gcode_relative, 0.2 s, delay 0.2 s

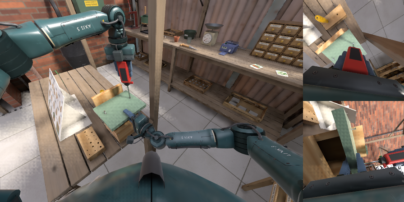R 458 123 210, 68 73 -1, 0 1 100, 18. L 563 122 372, 1 -1 -100, -7 -100 1, 42. Base. Head 0 44. Camera 109 -1 631, 72 0 -69, 0 -100 0

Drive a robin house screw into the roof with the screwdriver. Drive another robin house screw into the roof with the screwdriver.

T1 G91 G1 X0.0 Y0.0 Z0.0 A0.0 B0.0 C0.0 S0.2
T2 G91 G1 X0.0 Y0.0 Z-1.6 A0.0 B0.0 C0.0 S31.8
